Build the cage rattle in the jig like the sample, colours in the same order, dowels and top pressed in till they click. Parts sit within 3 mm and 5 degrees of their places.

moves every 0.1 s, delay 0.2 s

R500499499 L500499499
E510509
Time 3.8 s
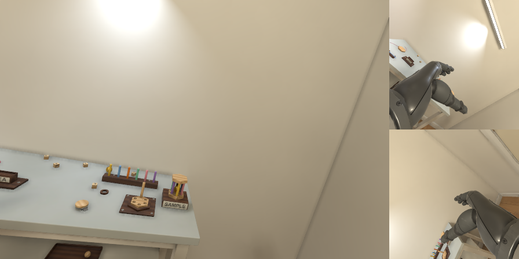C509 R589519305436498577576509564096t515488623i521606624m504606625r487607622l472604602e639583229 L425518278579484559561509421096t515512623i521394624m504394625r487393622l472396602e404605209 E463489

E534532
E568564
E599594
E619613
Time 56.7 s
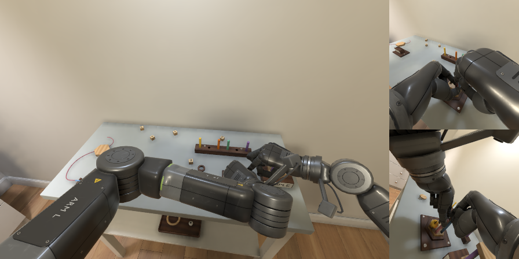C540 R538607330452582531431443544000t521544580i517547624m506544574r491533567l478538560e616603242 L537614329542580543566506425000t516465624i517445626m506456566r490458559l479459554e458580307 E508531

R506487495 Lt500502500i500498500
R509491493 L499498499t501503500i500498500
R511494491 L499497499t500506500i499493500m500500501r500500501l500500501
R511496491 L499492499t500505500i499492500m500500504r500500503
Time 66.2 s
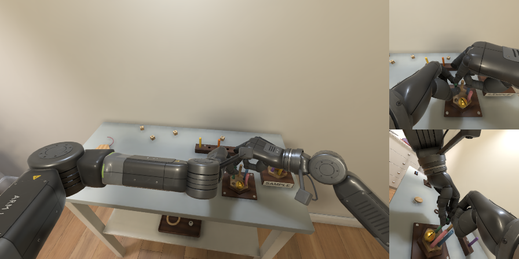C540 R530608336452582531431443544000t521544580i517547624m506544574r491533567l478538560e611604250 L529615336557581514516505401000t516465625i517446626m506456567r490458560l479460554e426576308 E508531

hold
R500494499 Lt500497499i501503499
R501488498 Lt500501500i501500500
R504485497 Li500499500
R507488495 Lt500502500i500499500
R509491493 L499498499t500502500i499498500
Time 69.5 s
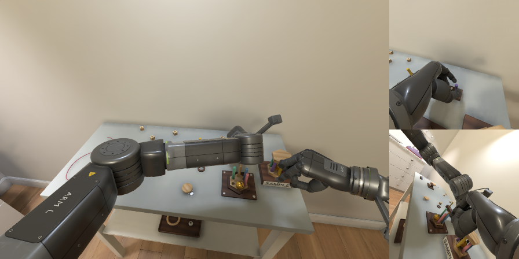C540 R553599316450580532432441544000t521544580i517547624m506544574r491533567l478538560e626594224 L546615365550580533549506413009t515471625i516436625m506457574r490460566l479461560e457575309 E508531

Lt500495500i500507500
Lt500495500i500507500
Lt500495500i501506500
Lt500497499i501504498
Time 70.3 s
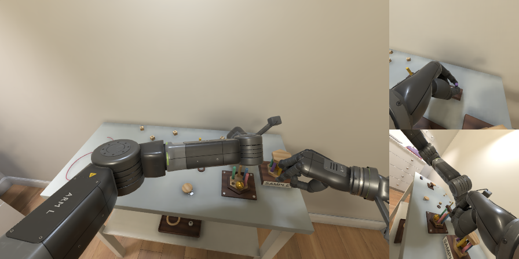C540 R553599316450580532432441544000t521544580i517547624m506544574r491533567l478538560e626594224 L546616365550580533549506413000t515464625i516444626m506457573r490460566l479461559e457575309 E508531

R496499501 L498480498m500500497r500500497l501499497e500488503
R495500502 L497474497e498486503
R494500503 L496467493m500500497r500499498l500499498e496484504
R493501503 L494461489e494482504
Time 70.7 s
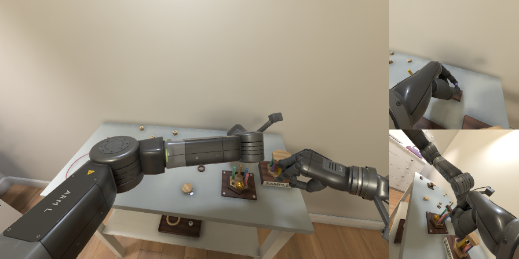C540 R553599316450581532432441544000t521544580i517547624m506544574r491533567l478538560e626594225 L546612365550580534549506413000t515463625i516444626m506457569r490460562l479461556e457573309 E508531

R491501504 L490460482499498500500e491482504
R490501505500500499500 L484466473499496500500e489487503
R490501505 L480479463500494500500e488492503
R490501505 L476489457500492500500e489498502
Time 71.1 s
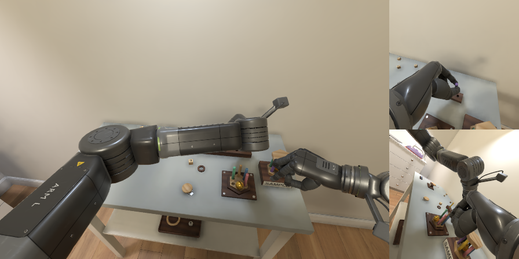C540 R550600318450581532432441544000t521544580i517547624m506544574r491533567l478538560e625596227 L544598361550580534550505413000t515463625i516444626m506457567r490459560l479460554e454566311 E508531

R490501505 L475496455500492500500e492502500
R490501505500500499500 L474498454499491500500e494505499
R491501504 L475502456499492500500e498507499
R492501503 L479508461499492500500e501510499
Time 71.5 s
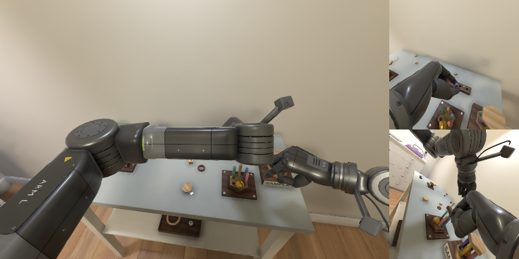C540 R547601320451581532432441544000t521544580i517547624m506544574r491533567l478538560e623597231 L535592346547579538558505418000t515463625i516444626m506457567r490459560l479460554e449564312 E508532

R493500504 L485516471500494500500e502512499
R494500503 L493523485e502513498
R495501502 L499528495
R495500502500501499500 L502526500
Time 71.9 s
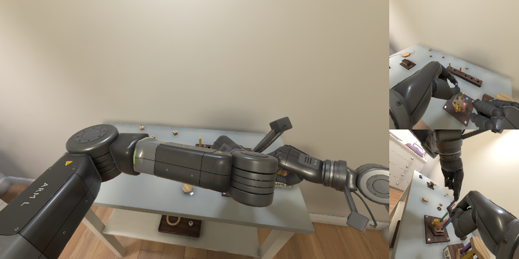C540 R544602322451581532431442544000t521544580i517547624m506544574r491533567l478538560e622598234 L527595331543579543566505425000t515463625i516444626m506457566r490459560l479460554e449568311 E508531

R496499501 L502522500
R496499500 L501516500
L500509500
R498499500 L500504499
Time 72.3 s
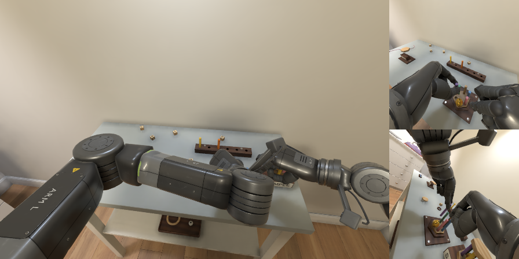C540 R542602323452582532431443544000t521544580i517547624m506544574r491533567l478538560e621599236 L527605330543579543566505425000t515463625i516444626m506457566r490459560l479460554e449573310 E508531

hold
hold
hold
hold
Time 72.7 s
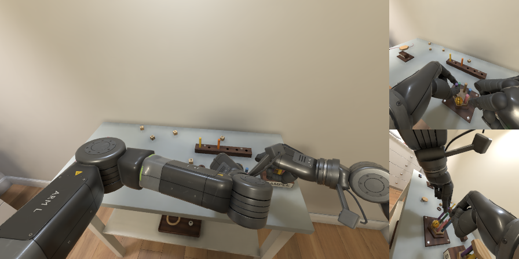C540 R542602323452582532431443544000t521544580i517547624m506544574r491533567l478538560e621599236 L528608330543579543566505425000t515463625i516444626m506457566r490459560l479460554e449575310 E508531

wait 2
R493500502e498499505 L499501499
R488501506 L500504498
R484501508 L500505498
R484501508 L500505498
R484501508 L500504498
R485502508500500500500 L500504498
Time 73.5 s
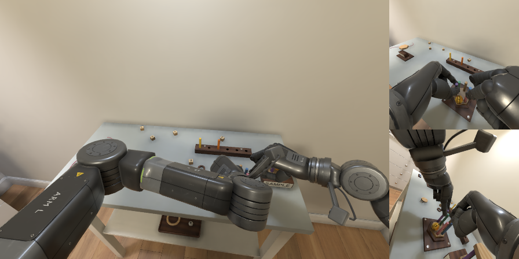C540 R538603326452582532431443544000t521544580i517547624m506544574r491533567l478538560e619600239 L528610330543580543566505425000t515463625i516444626m506457567r490459560l479460554e449576310 E508531

R485504508 L499503499
R485506507 L499502499
R490505504 L498502499
R495505501 L499501499
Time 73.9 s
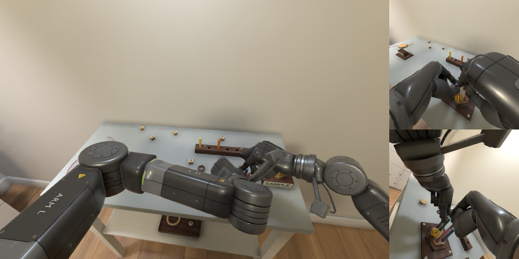C540 R532605329452582531431443544000t521544580i517547624m506544574r491533567l478538560e615602245 L528612329543579543566505425000t515463625i516444626m506457566r490459560l479460554e450577309 E508531

hold
hold
L499500500
hold
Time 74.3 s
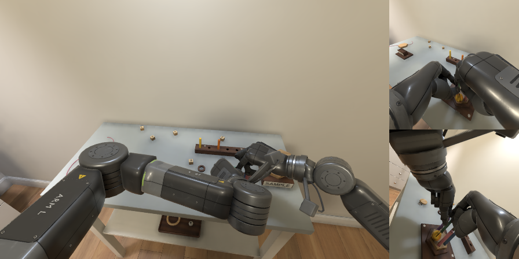C540 R530607330452582531431443544000t521544580i517547624m506544574r491533567l478538560e613604246 L528612329543579543566505425000t515463625i516444626m506457566r490459560l479460554e450578309 E508531

hold
R500503499
R500507499 L499500499
R501510499 L499501500e500497501
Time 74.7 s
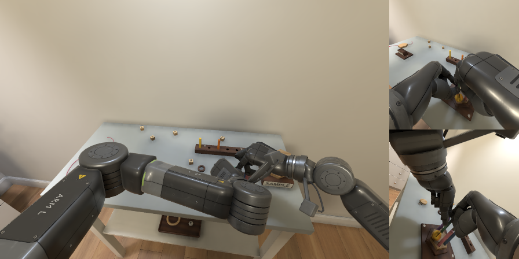C540 R530607330452582531431443544000t521544580i517547624m506544574r491533567l478538560e613604246 L528613330543579543566505425000t515463625i516444626m506457566r490459560l479460554e450578309 E508531

R501509498 L498502500
R501511498 L498503500
R500512498 L499504500
R499509499 L499503500
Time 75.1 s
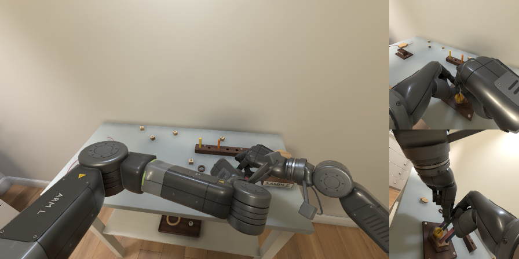C540 R531610330452581532432442544000t521544580i517548625m506544574r491533567l478538560e613605245 L528613330543579543566505425000t515463625i516444626m506457566r490459560l479460554e450577309 E508531

R498502501
R496494502
R495487503
R496487502
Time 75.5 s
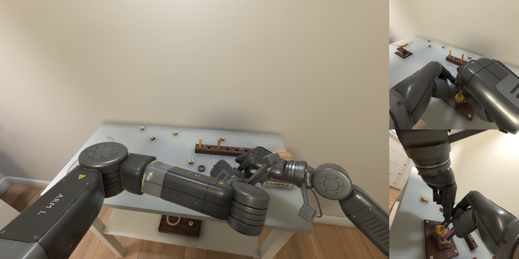C540 R531611330452581532432442544000t521544580i517550625m506544574r491533567l478538560e613605244 L528614330543579543566505425000t515464625i516444626m506457566r490459560l479460554e449578309 E508531

hold
hold
hold
hold
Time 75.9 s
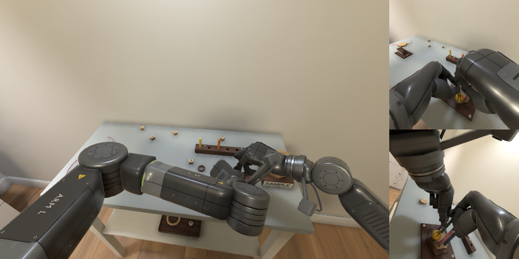C540 R530608331452582531431443544000t521544580i517547624m506544574r491533567l478538560e613604246 L528614330543579543566505425000t515464625i516444626m506457566r490459560l479460554e449578309 E508531

hold
R499494499 Lt501496499i500503499
R500489498 Lt500499500i500501500
R503486497 Lt500501500i500499500
R506488495 Lt500502500i500499500
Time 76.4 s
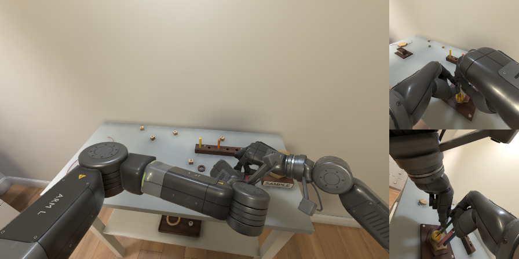C540 R530606331452582531431443544000t521544580i517547624m506544574r491533567l478538560e613604246 L528614330543579543566505425000t515464625i516444626m506457566r490459560l479460554e449578309 E508531

R509491493 Lt500502500i500498500
R511493491 L499497499t500503500i500497500
R511495491 L499492499t500507499i499492499m500500502r500500502l500500502
R511496491 L499486499t500505499m500501504r500501504l500501504
